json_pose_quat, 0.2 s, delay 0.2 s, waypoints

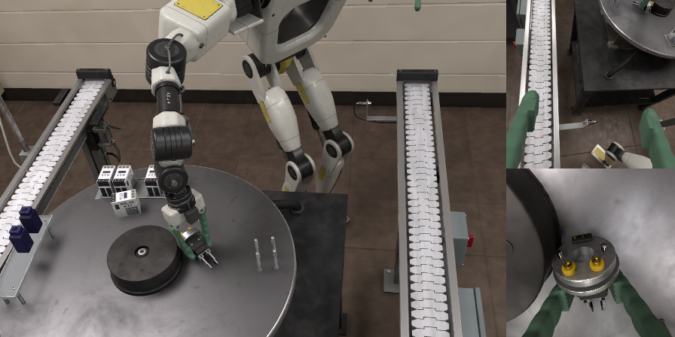R 540 -776 30, 14 1 -99, -11 99 0, 37. L 395 55 356, 28 -62 -73, -85 -51 11, 124. Camera 1494 -1120 1203, -64 36 -68, 58 81 -11
{"right": {"position": [0.540, -0.776, 0.030], "rotation": [0.072, -0.057, 0.996, 0.003], "gripper": 0.037}, "left": {"position": [0.395, 0.055, 0.356], "rotation": [0.223, 0.819, -0.442, 0.291], "gripper": 0.124}}

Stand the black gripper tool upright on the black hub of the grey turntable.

{"right": {"position": [0.540, -0.776, 0.080], "rotation": [0.094, -0.141, 0.985, -0.033], "gripper": 0.027}, "left": {"position": [0.395, 0.056, 0.356]}}
